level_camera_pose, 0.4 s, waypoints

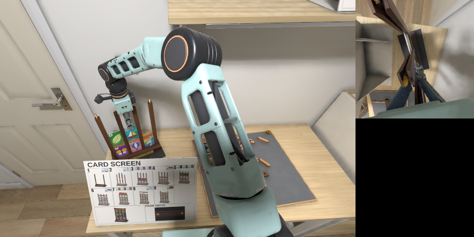R -219 586 520, 1 100 0, -43 0 90, 1. Base. Camera 830, 0 72 69, 100 0 0
R445647380501600500457500590001 B500500500

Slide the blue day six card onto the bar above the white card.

R445647380501600500457500590022
